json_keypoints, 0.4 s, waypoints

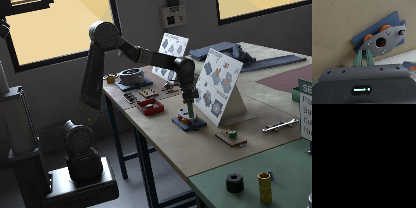R 569 25 68, 0 0 -100, 34 94 0, 12. Base. Camera 116 -1507 697, 18 93 -33, 95 -25 -17
{"arm": {"points": [569.2, 24.5, 187.7, 563.8, 9.9, 67.6, 574.7, 40.1, 67.8]}, "base": [0.0, 0.0, 0.000]}

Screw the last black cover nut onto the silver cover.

{"arm": {"points": [568.9, 24.7, 187.9, 561.5, 18.3, 67.8, 576.5, 31.7, 67.9]}, "base": [0.0, 0.1, 0.000]}
